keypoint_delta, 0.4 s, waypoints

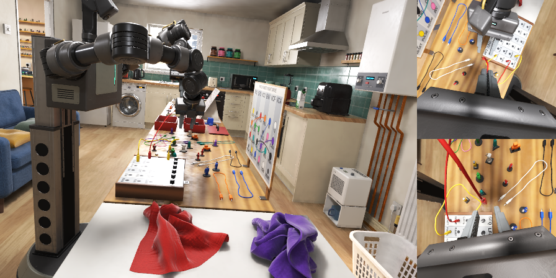R -70 225 1144, -12 87 48, 97 0 25, 34. L -98 111 1219, 10 91 -41, -97 0 -25, 2. Base. Camera 1215, 2 23 97, 100 -10 0

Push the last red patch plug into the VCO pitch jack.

R494499524504500501495500500 L500500500504500502495500499 B500500500
